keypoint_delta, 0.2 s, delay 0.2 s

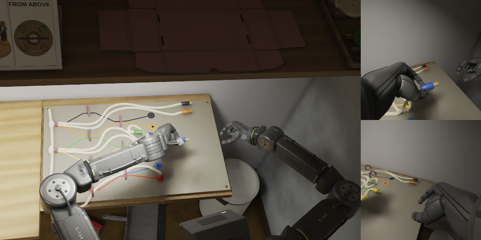R 342 1302 825, -57 82 -9, -16 0 99, 13, tips 13 22 105, 13 58 105, 5 36 62, -8 34 55, -18 33 50. L 165 1230 758, 59 80 11, 18 0 -98, 4, tips 13 -27 105, 13 -51 106, 6 -37 55, -8 -35 49, -18 -34 45. Base. Camera 1385, 12 82 56, 99 -14 0

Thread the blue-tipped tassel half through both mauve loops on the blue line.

R500500500t500500500i500499500m500500500r500500500l500501499 L406422482527475504530475496t501489496i502510497m500500498r500499499l500499498 B500500500
